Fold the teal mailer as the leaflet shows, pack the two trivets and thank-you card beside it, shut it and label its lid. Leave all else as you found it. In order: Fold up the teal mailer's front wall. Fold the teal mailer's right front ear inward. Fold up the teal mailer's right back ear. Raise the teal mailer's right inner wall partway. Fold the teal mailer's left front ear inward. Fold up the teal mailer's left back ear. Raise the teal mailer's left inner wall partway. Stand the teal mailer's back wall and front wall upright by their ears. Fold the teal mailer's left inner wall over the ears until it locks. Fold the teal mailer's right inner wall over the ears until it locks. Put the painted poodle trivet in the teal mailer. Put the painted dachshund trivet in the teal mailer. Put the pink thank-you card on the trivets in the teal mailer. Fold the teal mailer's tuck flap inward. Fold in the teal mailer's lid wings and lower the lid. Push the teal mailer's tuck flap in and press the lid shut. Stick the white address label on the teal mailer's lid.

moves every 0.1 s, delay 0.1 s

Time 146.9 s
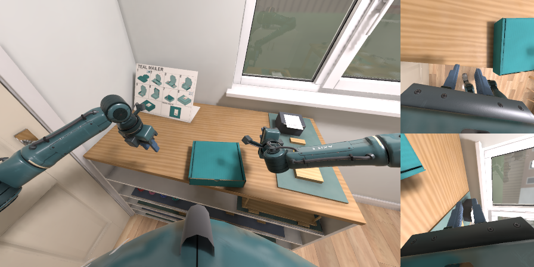C543 R568604367524534591507406533022e611544288 L450608343518597518593490464036e388571283

R551495523502512500500e504495496
R551495523503512499500
R551496522502512499500
R552496523502512500500
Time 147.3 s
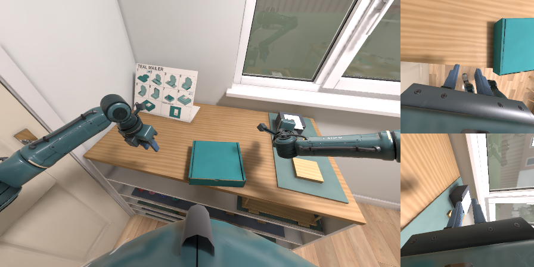C543 R590602377540530586512405528022e613543286 L451608343518597518593490464036e388571283

R552494523502513500500e497500503
R548495521502512499500e493500508
R529496513501507499500
R511498505
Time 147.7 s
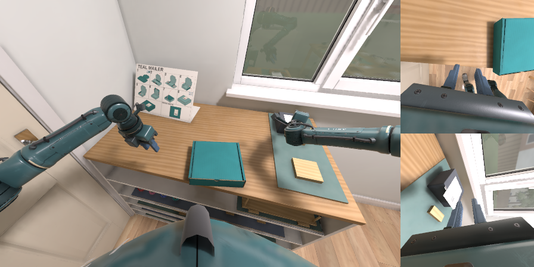C543 R611600386555528579516404523022e611544287 L450608343518597518593490464036e388571283

hold
hold
R499501500
hold
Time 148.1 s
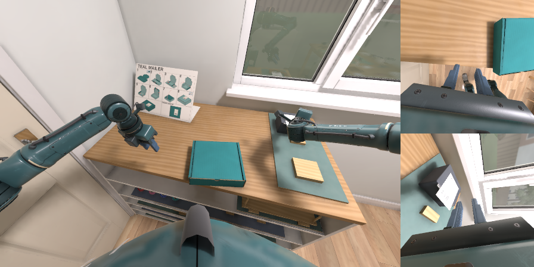C543 R614599387557528578516404523022e611543288 L450608343518597518593490464036e388571283

hold
hold
R499512499504500498500
R499525498508500495500
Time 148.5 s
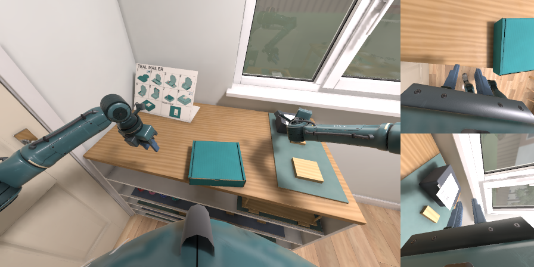C543 R614599387557527578516404522022e611544288 L450608343518597518593490464036e388571283

R500532498510499494500
R500531498511499494500
R499530497511499494500
R500528499510500494500e477530509
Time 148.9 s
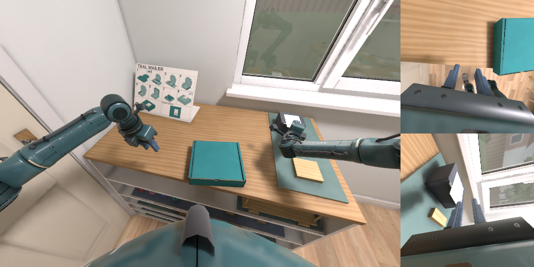C543 R614612386558511581507401508022e606554291 L450608343518597518593490464036e388571283

R505519506507500495500e478523509
R509510514505500496497
R511504516
R509500513
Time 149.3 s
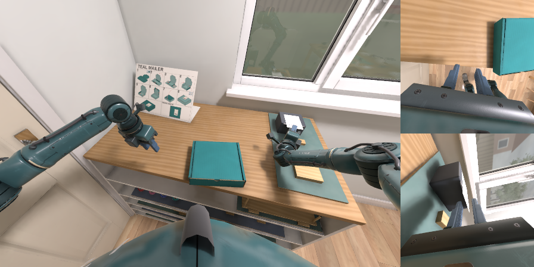C543 R617620389559499581500400498019e597565294 L450608343518597518593490464036e388571283

R505499507
hold
hold
R500500500500500500481
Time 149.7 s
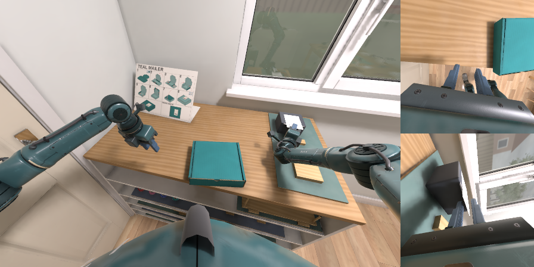C543 R619620392559499581500400498019e595567295 L450608343518597518593490464036e388571283

hold
hold
R500500500
hold
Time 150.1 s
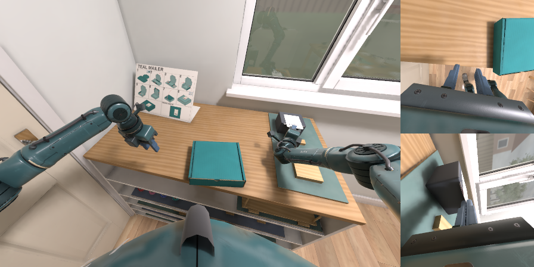C543 R619620392559499581501400498000e595567295 L450608343518597518593490464036e388571283

hold
hold
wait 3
R500498499
R499495498
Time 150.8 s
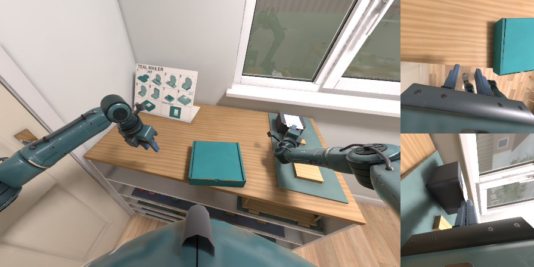C543 R619620392559499581501400498000e595567295 L450608343518597518593490464036e388571283

R499491496e511495494
R498485494
R499476489
R497468486
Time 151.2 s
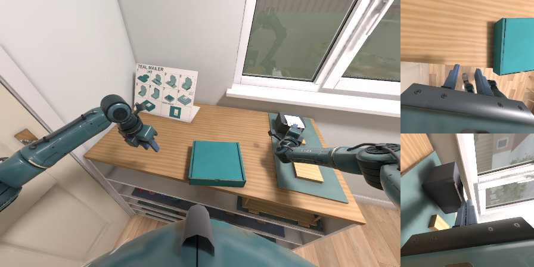C543 R618616390559499581501400498000e599565294 L451608343518597518593490464036e388571283

R496462481
R495463480
R497476486
hold
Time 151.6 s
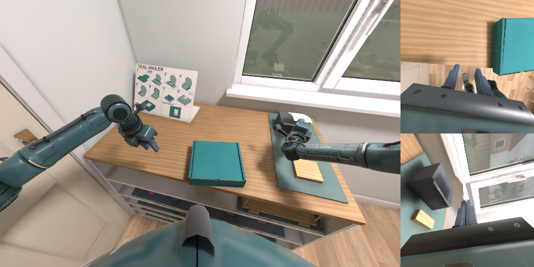C543 R616601383559499581500400498000e610554287 L450608343518597518593490464036e388571283

R500500500
hold
hold
R480500491500499500500e499499501 L513500502500502500500
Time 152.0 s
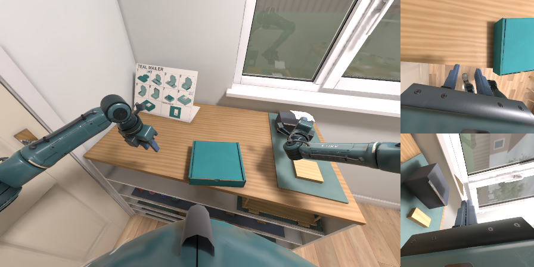C543 R616599382559499581500400498000e611553286 L450608343518597518593490464036e388571283

R459500481499498500500e497498504 L525500504500505500500
R449500477499497501500e496501504 L532500505500506500500
R450500477499497500500e494502506 L531500506500506500500
R450500477499497500500e490505509 L532499506500506500500
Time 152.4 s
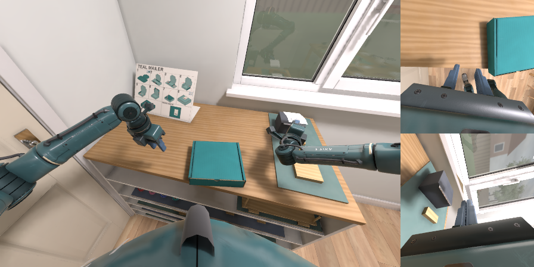C543 R603599376556500583501400499000e611553287 L459608345519597516591489459036e393572288

R450500477499497500500e487507511 L531500505500506500500
R450500477499497500500e485508512 L531499505500505500500
R451500478500497500500e483509513 L531500505500505500500
R451500478500497500500e479510515 L531499505501506500500
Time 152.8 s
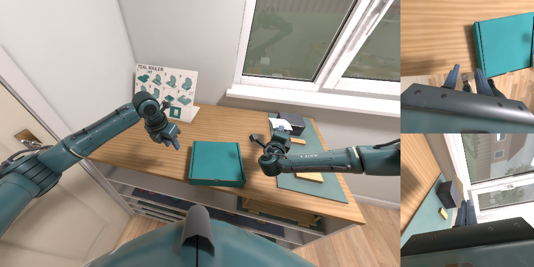C543 R582600366553501585501400501000e606555291 L472608347520597514587489452036e403573295

R450500477499497500500e477511515 L531500505501506500500
R451500477499497500500e474512515 L530500505500506500500
R451500478499497500500e471513515 L529500505500505500500
R452501479500497500500e473522509 L518500503500503500500
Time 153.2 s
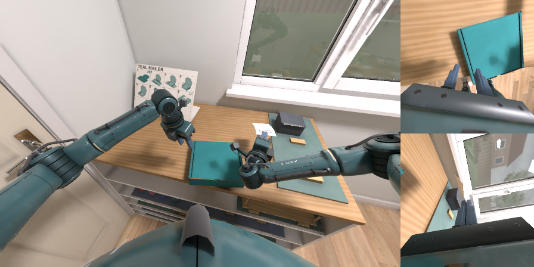C543 R561600357549502587501400502000e597560297 L485608349521597513582490444036e414572300

R452500479500497501500e480545492 L507500501
R453503479499497501500e482561478
R455505479499498500500e477560475
R455513479500497499500e469552476
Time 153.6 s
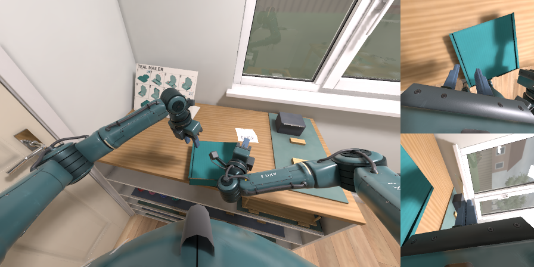C543 R541600348545504589502400504000e587576295 L490608350521597512581490442036e418572302

R457521480500497500500e467545476
R460528482500497500500e467541472
R463532483500497500500e467538468
R474524488e477525476
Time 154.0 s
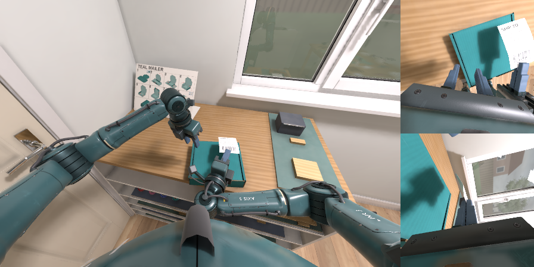C543 R523608340542505590501400505000e574596285 L490608350521597513581490442036e418572302

hold
R499501500
hold
hold
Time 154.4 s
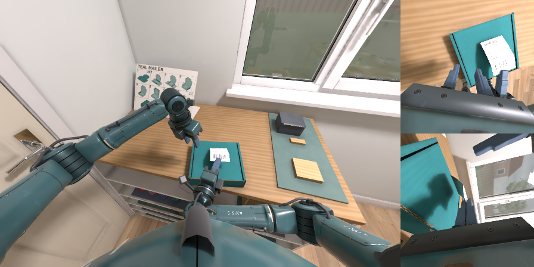C543 R516615337541505591501400505000e568602279 L489608350521597513581490442036e418572302

R503510500496500500500e502505492 L518505506499495502500
R506519500492500501500e504510483 L537511512499490504500
R506523500491500501500e502512480 L549514514498488505500
R503520500493500500500e499510483 L547514514498487506500
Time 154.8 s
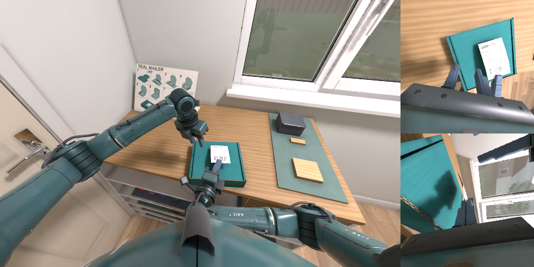C543 R518618337541510591501401510000e569604275 L497610352518598513585492448036e427571304

R500512500496500500500e498506489 L545514514499487506500
R499505500498500500500 L544516513499488505500
R500501500 L534525509500491504500
L520534505500494502500
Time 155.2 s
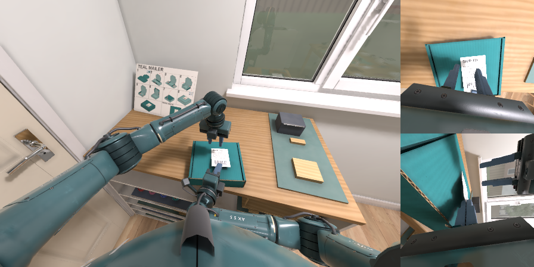C543 R518624337541516590502401517000e568607271 L515616358507599513593498464036e452567306

L508534503
L503526501
R500498500 L501514501
R500498500500500500510e499503496 L500505500
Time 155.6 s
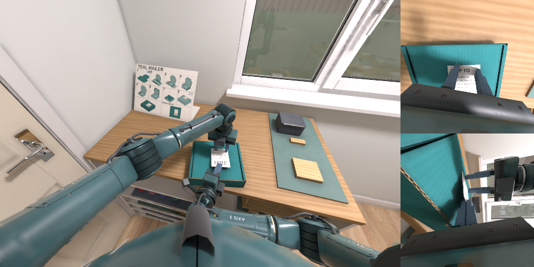C543 R518624337541516590502402517000e568607270 L521629359505599513595499469036e462569303

R500499499500500500509
hold
R500499500
R499500499
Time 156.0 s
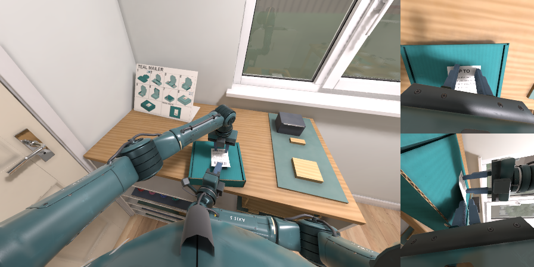C543 R518623337541516590502401517009e568608270 L521629360504599513595500469036e462569303

R495498490e496505490
R490495478500500500531e491511479 L500503500
R484487465502500501500e486515467 L500497496
R481479458504500500500e482516461 L499491489
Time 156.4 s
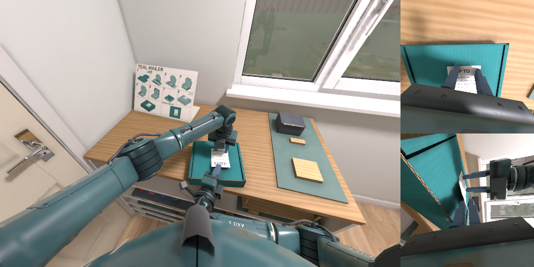C543 R516622333541516590502402517012e566610265 L521629360504599513595500469036e462569303

R480472454505500500500e482510475 L499491478
R483472457505501500500e486501500 L498498472
R489482474e491498510 L499508480
R496494491 L499513493
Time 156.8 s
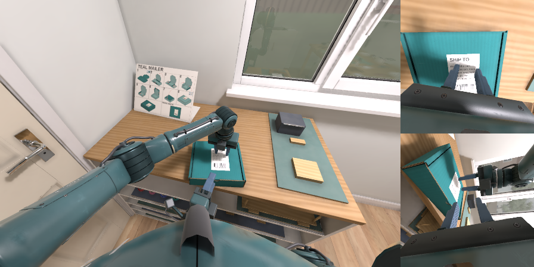C543 R508612315541511591502401512040e560614256 L520626352505599514595499469036e455573303

L500510499
L500503499
L500497495
L499491489
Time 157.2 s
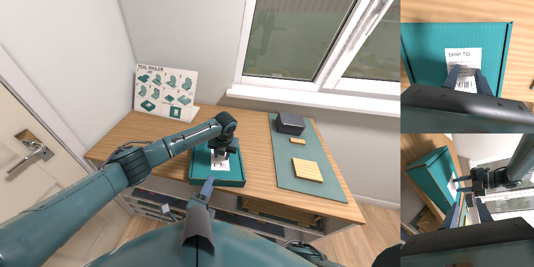C543 R507611312541510591502401511040e559613258 L520629350505599514595500469036e454575302

L499491479
L499498473
L499508480
L500513493e497504498
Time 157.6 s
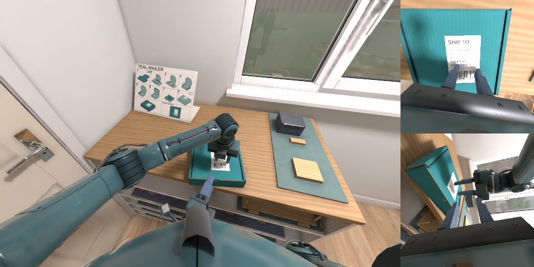C543 R507611312541510591502401511040e559613258 L520627342505599513595499469036e450577302

L500510500
hold
hold
hold
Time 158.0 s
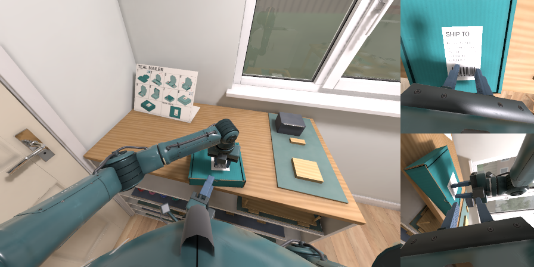C543 R507611312541510591502401510040e559613258 L520629340505599513595500469036e449578301

hold
L498485501
L493469501500500499500
L481465502501502497500
L467477502502504495500
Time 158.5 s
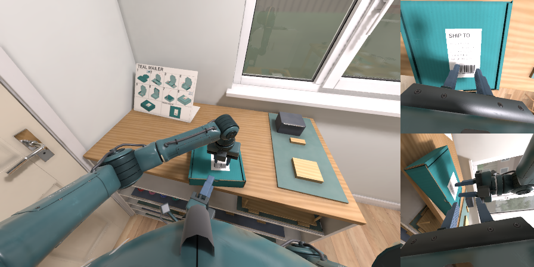C543 R507611312541510591502401511040e559613257 L518623340505599513595499469036e448576302

L457485504503504494500
L454489505503504494500
L453491504502505494500
L452491504502505494500e448498487
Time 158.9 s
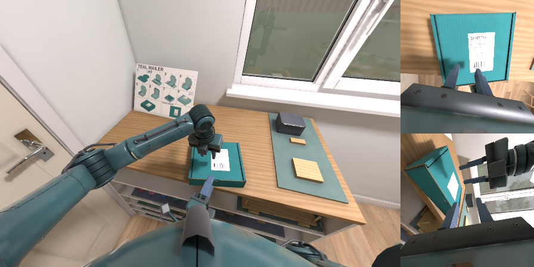C543 R507611312541510591502401511040e559613258 L503615341514598516593493464036e429577301

L452491504502505494500
L452490504503505494500
L452490504503505494500
L456491504502504494500
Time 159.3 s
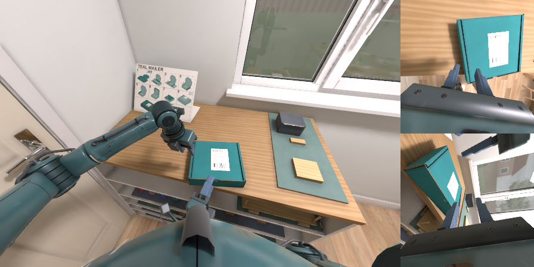C543 R507611312541510591502401511040e559613258 L482611343524595518589486456036e407576295

L471495503501503496500
L489498501
hold
hold
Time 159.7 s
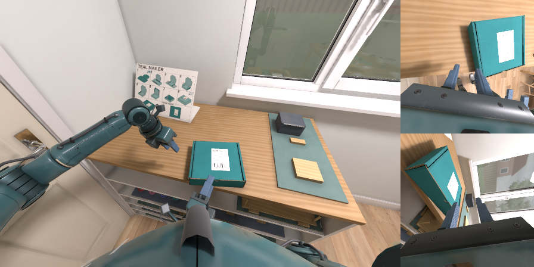C543 R507611312541510591502401511040e559613258 L470609344530593519586482452036e397575288

hold
hold
hold
hold
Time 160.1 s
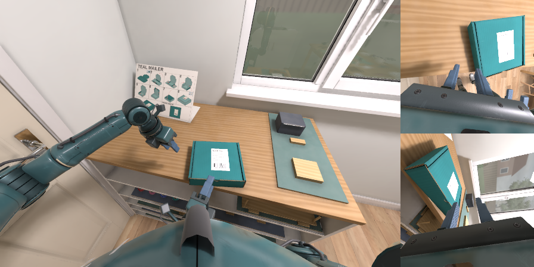C543 R507611312541510591502401511040e559613258 L470609344530593519586482452036e397575289

hold
hold
hold
hold
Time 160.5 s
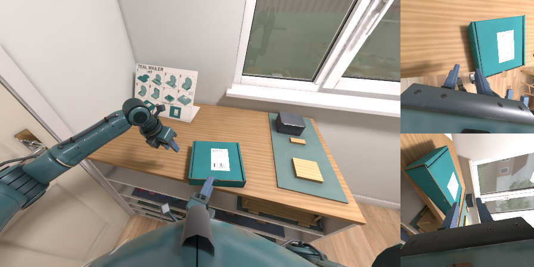C543 R507611312541510591502401511040e559613258 L470609344530594519586482452036e397575289

done
